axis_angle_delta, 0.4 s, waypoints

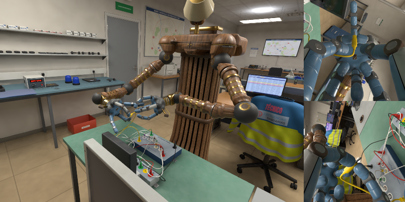R 667 -16 276, -21 95 -21, -40 -28 -87, 4, tips 0 -11 162, 121 0 175, -1 12 162, -123 0 175. L 606 -15 300, 88 -40 -24, 46 82 35, 37, tips 0 28 178, 29 0 178, 0 -28 179, -29 0 179. Base. Camera 1219 665 661, -70 -65 -30, -69 72 5

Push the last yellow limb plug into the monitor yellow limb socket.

right position: 0.0 0.0 0.0; rotation: 1.00 0.00 -0.07 0.1; gripper: 0.0; thumb: -0.1 1.3 -1.1; index: 0.0 0.0 0.0; middle: 0.4 -2.1 -1.8; ring: -0.7 0.0 -0.4
left position: 3.5 -0.6 -1.3; rotation: -0.19 -0.63 -0.76 0.7; gripper: 3.4; thumb: 0.0 -0.2 0.1; index: -0.2 0.0 0.1; middle: 0.0 0.3 0.0; ring: 0.3 0.0 0.0
base: 0.0 0.0 0.0
